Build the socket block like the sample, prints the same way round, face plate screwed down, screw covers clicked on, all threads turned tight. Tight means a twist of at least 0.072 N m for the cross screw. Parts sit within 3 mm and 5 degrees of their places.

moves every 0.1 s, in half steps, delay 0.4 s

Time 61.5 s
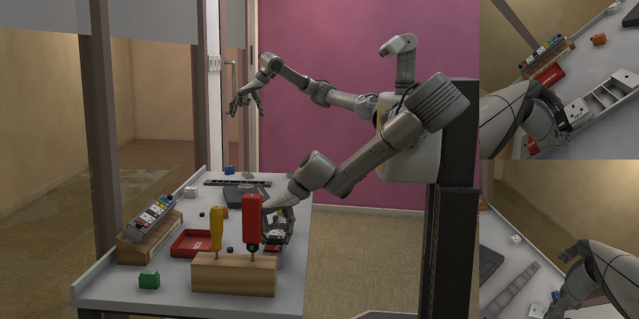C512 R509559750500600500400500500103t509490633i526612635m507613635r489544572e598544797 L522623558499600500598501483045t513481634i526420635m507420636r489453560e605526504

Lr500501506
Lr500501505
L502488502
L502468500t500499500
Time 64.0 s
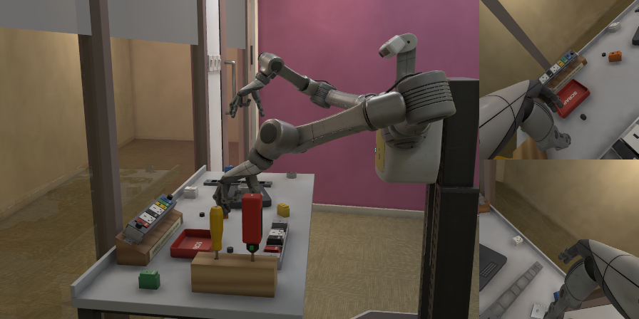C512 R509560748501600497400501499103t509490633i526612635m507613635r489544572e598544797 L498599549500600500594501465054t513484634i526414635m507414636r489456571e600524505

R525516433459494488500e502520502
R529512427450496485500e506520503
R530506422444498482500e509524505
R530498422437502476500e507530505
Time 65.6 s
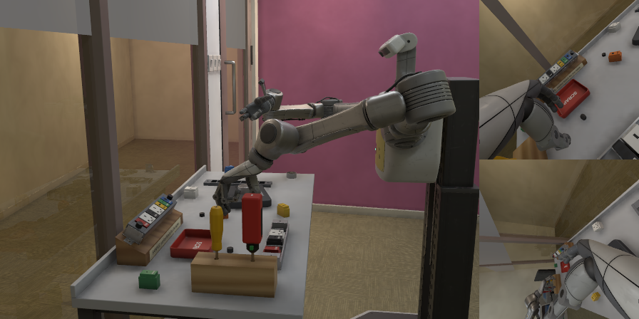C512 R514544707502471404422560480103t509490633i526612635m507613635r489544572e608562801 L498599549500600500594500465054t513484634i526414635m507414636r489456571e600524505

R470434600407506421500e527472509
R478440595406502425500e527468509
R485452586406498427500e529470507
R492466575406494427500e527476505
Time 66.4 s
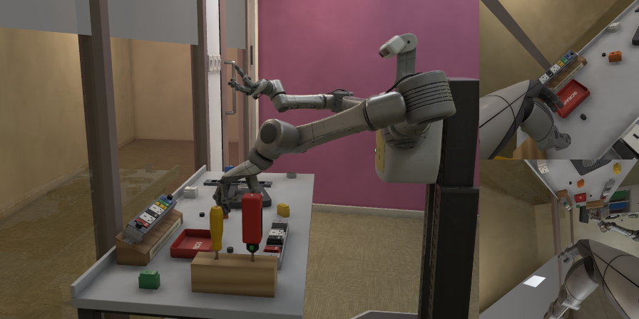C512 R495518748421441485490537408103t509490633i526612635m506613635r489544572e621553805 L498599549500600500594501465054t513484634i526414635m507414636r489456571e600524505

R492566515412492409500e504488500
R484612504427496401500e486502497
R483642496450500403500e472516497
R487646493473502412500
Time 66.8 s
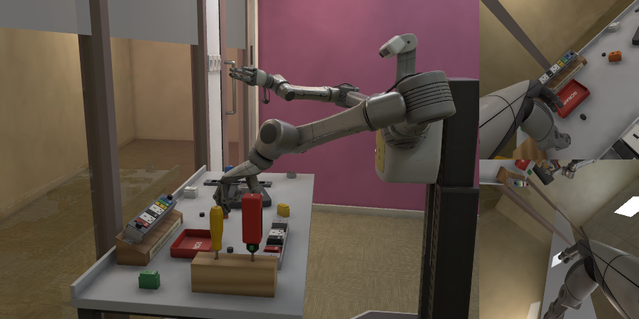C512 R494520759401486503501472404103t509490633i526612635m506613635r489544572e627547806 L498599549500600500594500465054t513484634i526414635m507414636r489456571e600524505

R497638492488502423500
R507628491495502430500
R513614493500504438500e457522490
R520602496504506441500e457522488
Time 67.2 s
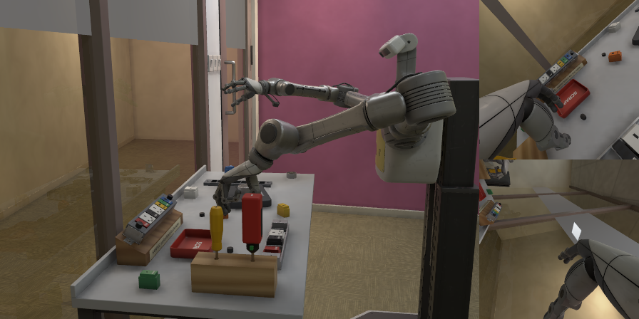C512 R491547759415553493469440427103t509490633i526612635m506613635r489544572e625547806 L498599549499600500594501465054t513484634i526414635m507414636r489456571e600524505

R524590498505506447500e461518490
R526574497505504453500e465516490
R526562499506504459500
R526552499506504463500
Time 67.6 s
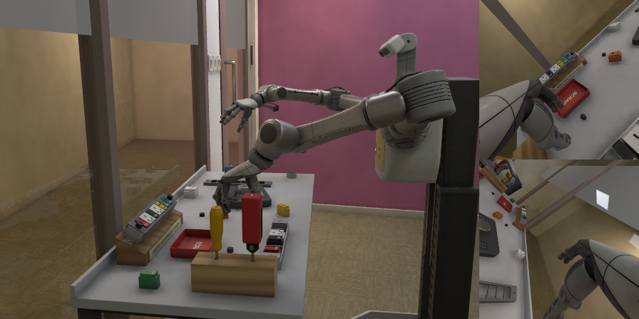C512 R493575757450586492442459430103t509490633i526612635m506613635r489544572e617550804 L498599549500600500594500465054t513484634i526414635m507414636r489456571e600524505

R524542499507504469500
R520530498505504475500
R516522500504502481500e479508492
R512514501503502488500e487512495
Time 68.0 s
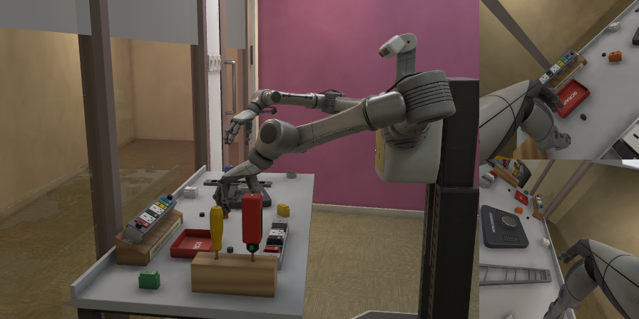C512 R500592757481598496430483431103t509490633i526612635m506613635r489544572e610554802 L498599549499600500594501465054t513484634i526414635m507414636r489456571e600524505

R508508501501502492500
hold
hold
hold
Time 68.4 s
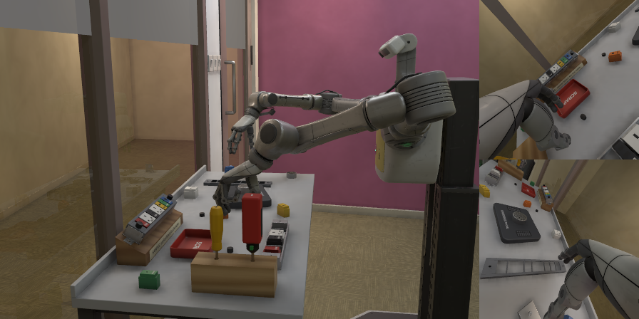C512 R504598757498600500427498432103t509490633i526612635m506613635r489544572e606554801 L498599549500600500594500465054t513484634i526414635m507414636r489456571e600524505

hold
hold
R502500502
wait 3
R490508523t501505501i500496501m500496500
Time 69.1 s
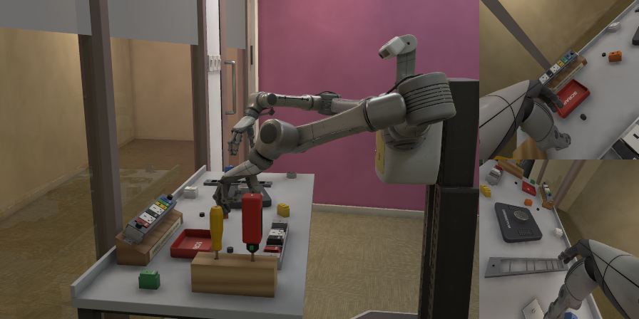C512 R505599757500600500426500433103t509490633i526612635m506613635r489544572e605555801 L498599549500600500594501465054t513484634i526414635m507414636r489456571e600525505

R475520547t501509501i500493501m500493500
R461532566t502511500i500490500m500490500
R454536577t502510500i500490500m500490500
R450538582502498502500t502509500i500491499m500490500
R454536579t502509500i500491500m500490500
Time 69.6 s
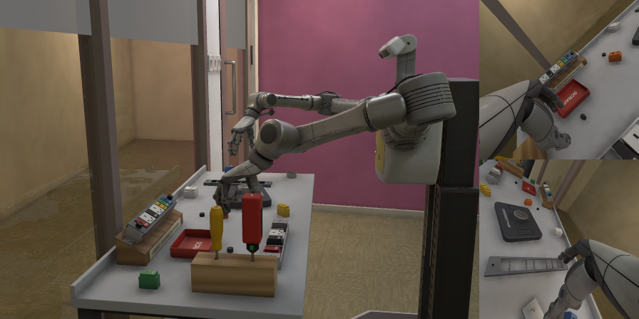C512 R504600759500600500426500433103t509491633i526611635m506612635r489544572e605555800 L498599549499600500594501465054t513484634i526414635m507414636r489456571e600525505

R462528564t502510500i500490500m500489500
R473518547t501504500i500495500m500494500
R485508526t501504500i500496500m500495500
Rt500501500i500499500m500499500
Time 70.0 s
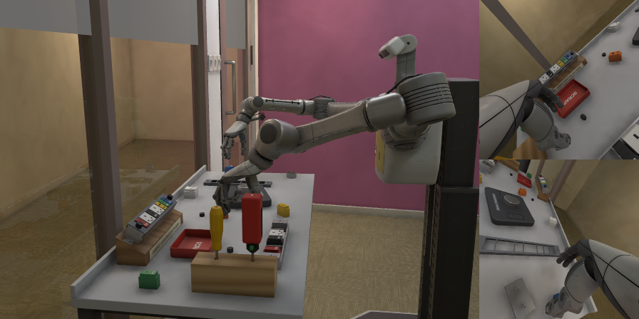C512 R494608774500600499427500432077t511505634i526597636m506599635r489544572e598561797 L498599549500600500594500465054t513484634i526414635m507414636r489456571e600525505

Rt500510499i500495499m500495499r500500498
Rt500501500i500498500m500498500r500500499
Rt500504500i500497500m500497500
Rt500497500i500500501m501500500r500500501
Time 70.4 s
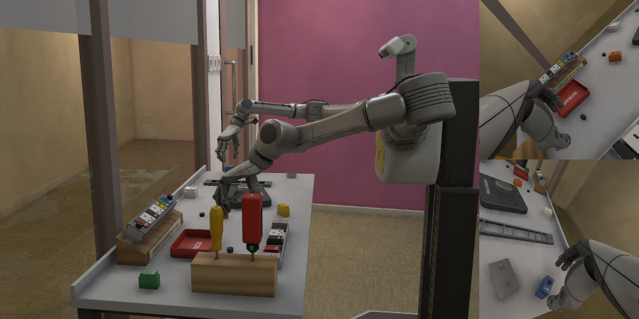C512 R488613785500600500427500432059t512513634i526589636m506589635r489544572e591564793 L498599549500600500594500465054t513484634i526414635m507414636r489456571e601525505

hold
Ri500501500m500501500
hold
hold
hold
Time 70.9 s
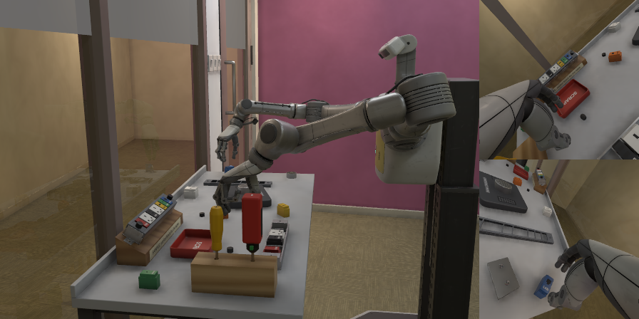C512 R488613785500600501427500432051t513517634i526585636m507585635r489544571e591564793 L498599549500600500594500465054t513484634i526414635m507414636r489456571e601525505

R504514498498506500500
R506528497498510500500
R506534497e504512500
R504532500500504500500
R502534500
R502530500
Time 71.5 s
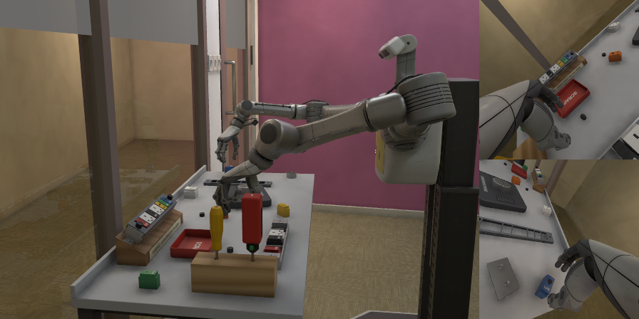C512 R488615785500600500425500434054t513516634i526586636m507586635r489544571e591564793 L498599549500600500594501465054t513484634i526414635m507414636r489456571e601525505

R502516500
hold
hold
Rt500502501i500498500m500499501
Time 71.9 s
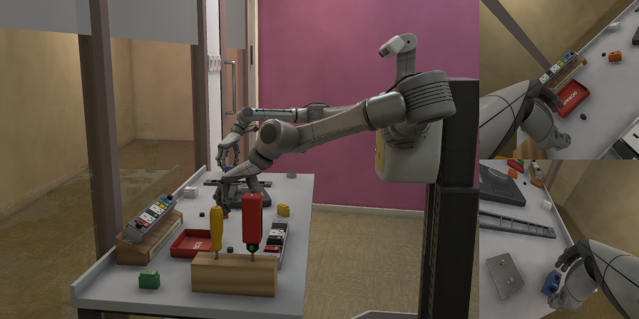C512 R488622784500600500423500436054t513516634i526586636m507586635r489544571e592567793 L498599549500600500594500465054t513484634i526414635m507414636r489456571e600524505

Rt501505501i500495500m500495501
Rt501505500i500495500m500495500
Rt501505500i500495500m500494500
Rt501504500i500494500m500494500
Rt500500499i500499500m500499500
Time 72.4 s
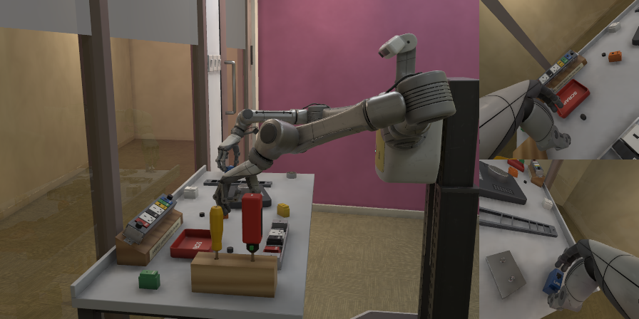C512 R488623784500600500423500436053t513516634i526585636m507586635r489544571e592568793 L498599549500600500594501465054t513484634i526414635m507414636r489456571e600524505

Rt501511498i499496499m500496498r500500499
Rt502522495i499492498m500492496r500500497
Rt502526494i499488497m500488496
Rt502524494r500500497
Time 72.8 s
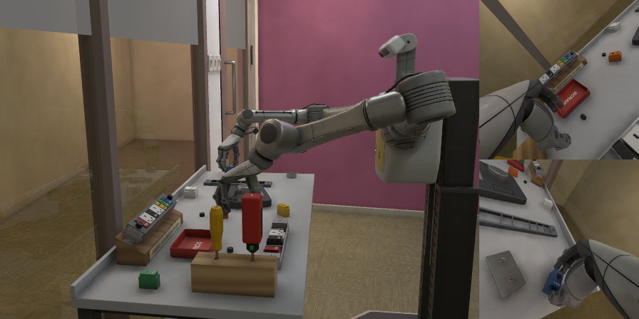C512 R488623784500600500423500436042t514521634i526579636m507579636r489544571e592568793 L498599549500600500594500465054t513484634i526414635m507414636r489456571e600524505

Rt502524494i499487497r500500497
Rt502524495i499488498r500500497
Rt502523495i499489498r500501497
R502494498t501521495m499490497r500501497
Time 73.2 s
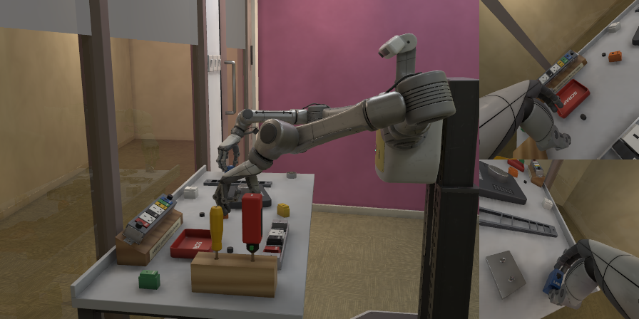C512 R488623784500600500423500436039t514523634i526579635m507579635r489544569e592568793 L498599549500600500594500465054t513484634i526414635m507414636r489456571e600524505

R505476489t501519495i498490498r500501497
R507454475500502500500t501518496i499491498m499491498r500501497
R514450444500508500500t501517496
R521458413500512500500t501518496r500501498
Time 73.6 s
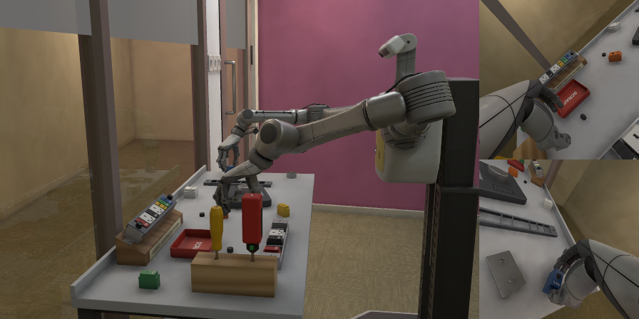C512 R488623784500600500423500436039t514523634i526578635m507579635r489544565e592568793 L498599549500600500594500465054t513484634i526414635m507414636r489456571e600524505

R525470395500514500500t501518496r500501499e519484512
R525476391498514500500t501518496e511488507
R525480389498514500500t501518496e502494502
R525482389498514500500t501518497m500492498
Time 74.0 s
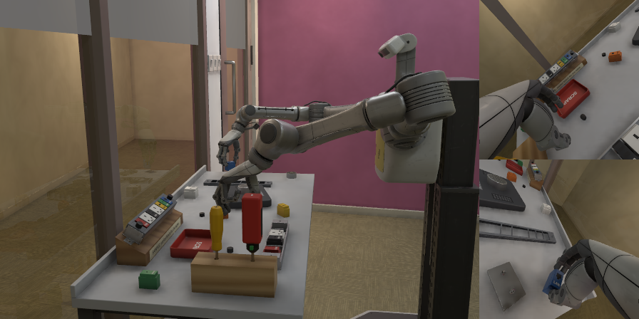C512 R489616778500600500422500438040t514522634i526578635m507579635r489546561e595565795 L498599549500600500594500465054t513484634i526414635m507414636r489456571e600524505

R525480389498514500500t501518497
R525480389498514500500t501518497i499492499
R525480389500514500500t501517497
R527482389500514500500t501516497
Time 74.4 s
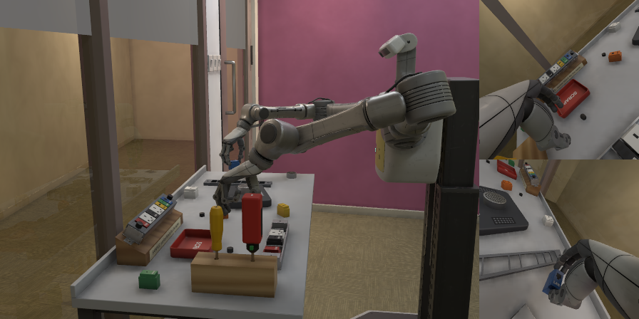C512 R495611753500600500415500448040t514522634i526578635m507579635r489547560e598562797 L498599549500600500594500465054t513484634i526414635m507414636r489456571e600524505

R527484389498514500500t501515497m500493498
R525482389498514500500t501514497i499493498
R525480391498514500500t501514497
R525482391500514498500t501513497m499494498
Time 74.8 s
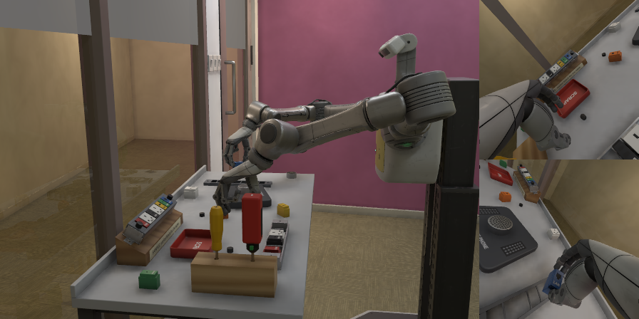C512 R499607732500600500410500456040t514522634i526578636m507579635r489547560e594564794 L498599549500600500594500465054t513484634i526414635m507414636r489456571e600524505

R525486389500514498500t501515497m499493498
R525488389500514500500t501517496i499493499e428508429
R527492389500514500500t501519496i499492499m500492498
R527496389500514500500t501519496i499491499
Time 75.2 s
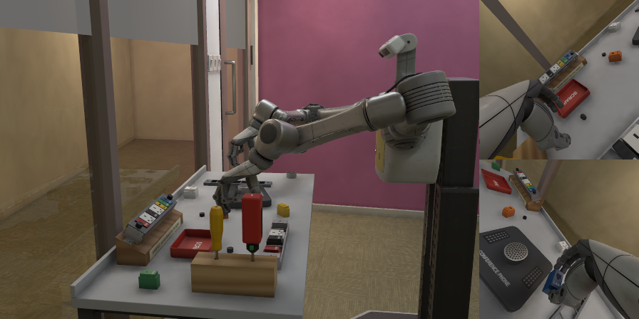C512 R504604708499600500406499465040t514522634i526578635m507579635r489547560e583568787 L498599549500600500594500465054t513484634i526414635m507414636r489456571e600524505

R527498389500514500500t501519496m500491498
R525500391500514500500t501518496i499491498
R525500389500514500500t501518496
R527500389500514500500t501517496i499492498m500492497e450500387
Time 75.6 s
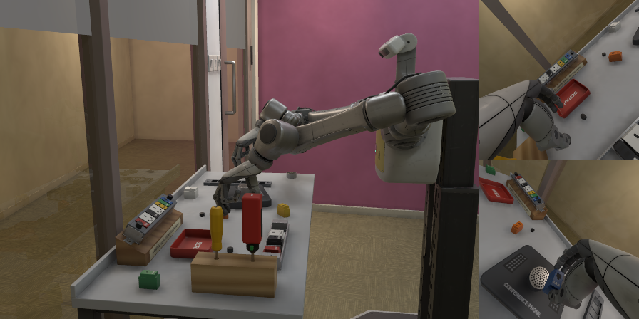C512 R509601684500600500403500476040t514522634i526578635m507579635r489547560e567570772 L498599549500600500594500465054t513484634i526414635m507414636r489456571e600524505

R527498389500514502500t501517497m500492498e458498384
R527498389498514502500t501516497e462476385
R527500389498514500500t501517497e466446389
R527500391500514500500t501518497e472430388
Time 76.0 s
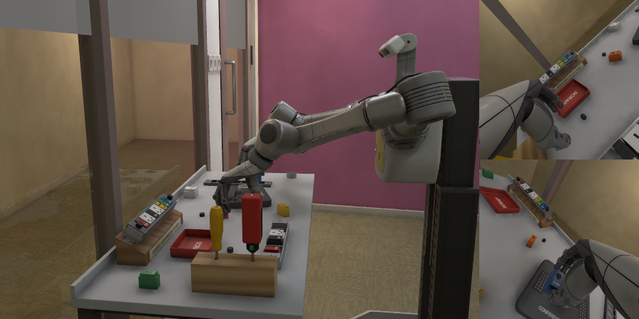C512 R513602661500600500401500486040t514522634i526578635m507578636r489547560e554573750 L498599549500600500594500465054t513484634i526414635m507414636r489456571e600524505

R527498391500514500500t501517497e482424383
R527500391498514500500t501517497e489414378
R525498389498514500500t501516497m499493498e503406377
R525502391498514500500t501516497i499493499e517418372
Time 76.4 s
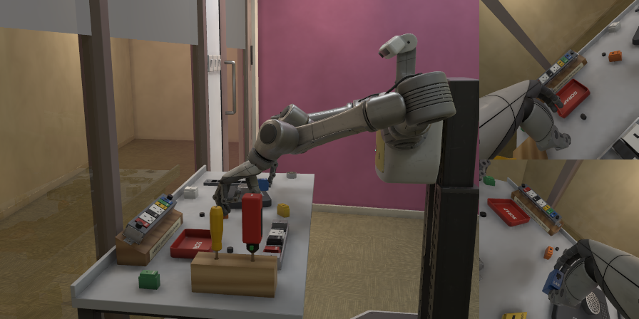C512 R518602636500600500400500497040t514522634i526578635m507578635r489547560e546567726 L498599549500600500594500465054t513484634i526414635m507414636r489456571e600524505

R523510395498514502500t500515497e524464379
R524524405498512502500t500515497e527522391
R517530430498508500500t500515497i500493499e522536421
R510524465t500515497
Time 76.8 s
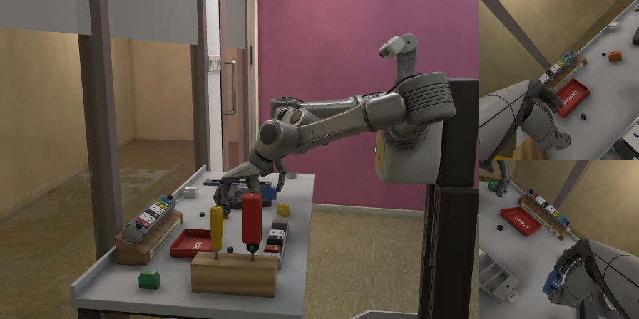C512 R523603613500600500400500508040t514522634i526578635m507579636r489547560e544549700 L498599549500600500594500465054t513484634i526414635m507414636r489456571e600524505

Rt500515497
Rt500514497
Rt500514497m500494498
Rt500514497
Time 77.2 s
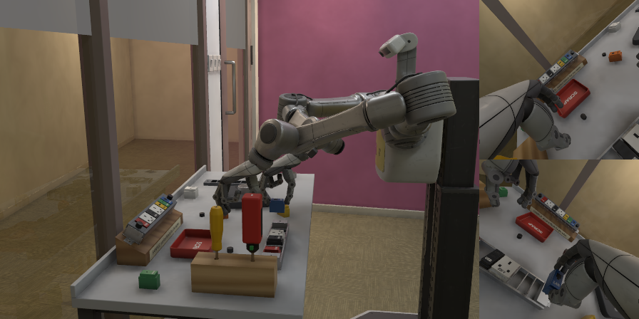C512 R527607593500600500401500517040t514522634i525578635m506579636r489547560e549547678 L498599549500600500594501465054t513484634i526414635m507414636r489456571e600524505

Rt500515497 L500496498
Rt500515497m500493498 L480488484500498500500
Rt500516497 L456478468500496498500
Rt500516497 L435474451498494498500
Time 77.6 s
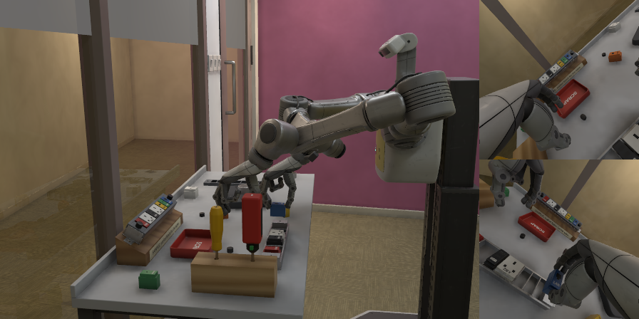C512 R528608591500600500401500517040t514522634i526578636m507579635r489547560e549548677 L498599549500600500594500465054t513484634i526414635m507414636r489456571e600524505

Rt500516497 L419474438498492500500
Rt500516497 L412476431498492502500
Rt500515497 L410480431498492502500
R502498502t500515497 L412492431498492500500
